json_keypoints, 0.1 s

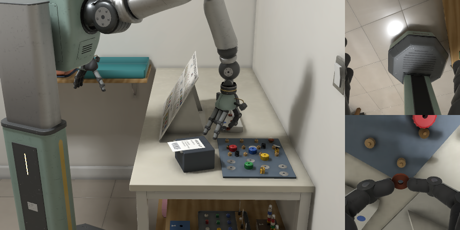R 266 -599 64, 0 0 -100, -90 45 0, 14, tips 0 -19 129, 23 82 143, 0 13 131, -23 91 139. L 454 170 75, 0 0 -100, 0 -100 0, 126, tips 0 76 145, 23 -74 147, 0 -74 147, -23 -74 147. Base. Camera -1171 -1075 721, 83 41 -37, 44 -90 -1
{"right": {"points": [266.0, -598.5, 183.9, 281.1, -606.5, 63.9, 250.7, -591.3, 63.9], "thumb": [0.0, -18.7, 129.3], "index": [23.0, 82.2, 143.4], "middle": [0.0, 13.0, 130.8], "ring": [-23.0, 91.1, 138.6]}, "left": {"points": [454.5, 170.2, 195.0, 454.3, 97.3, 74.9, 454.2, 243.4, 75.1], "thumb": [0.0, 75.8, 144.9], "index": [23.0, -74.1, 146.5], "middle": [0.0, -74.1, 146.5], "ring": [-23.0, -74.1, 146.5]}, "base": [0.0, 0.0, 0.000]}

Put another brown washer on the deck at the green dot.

{"right": {"points": [266.8, -598.6, 224.7, 275.5, -603.4, 104.7, 257.7, -594.4, 104.7], "thumb": [0.0, -15.3, 126.9], "index": [23.0, 82.1, 143.5], "middle": [0.0, 7.3, 127.7], "ring": [-23.0, 91.2, 138.8]}, "left": {"points": [454.2, 170.5, 195.1, 454.0, 97.5, 75.1, 453.9, 243.6, 75.1]}, "base": [-0.1, -0.1, 0.000]}
